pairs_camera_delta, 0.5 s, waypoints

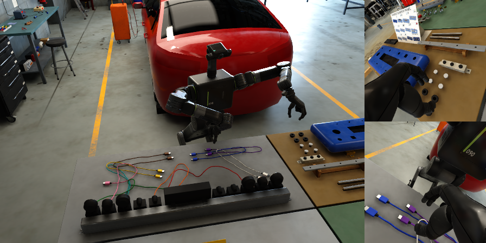R 192 107 1758, -10 85 52, -22 -53 82, 50, tips 15 14 124, 24 79 125, 6 80 125, -10 40 66, -21 39 59. L 719 -30 1780, -3 90 44, -89 -22 39, 45, tips 15 -17 124, 23 -76 125, 6 -77 125, -10 -40 66, -22 -39 60. Base. Camera 1191, -3 -84 -55

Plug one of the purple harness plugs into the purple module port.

R: position x=-5 y=+25 z=+15 rotation rx=+0.0 ry=+0.0 rz=+0.0 grip=-14 thumb thumb_x=+0 thumb_y=+9 thumb_z=+0 index index_x=+0 index_y=-9 index_z=+0 middle middle_x=+0 middle_y=-9 middle_z=+0 ring ring_x=+0 ring_y=+0 ring_z=+0 little little_x=+1 little_y=+1 little_z=-1 | L: position x=-1 y=+0 z=-1 rotation rx=-0.1 ry=+0.1 rz=-0.6 grip=-1 thumb thumb_x=+0 thumb_y=+0 thumb_z=+0 index index_x=+1 index_y=+0 index_z=+0 middle middle_x=+0 middle_y=+0 middle_z=+0 little little_x=+0 little_y=+0 little_z=+0
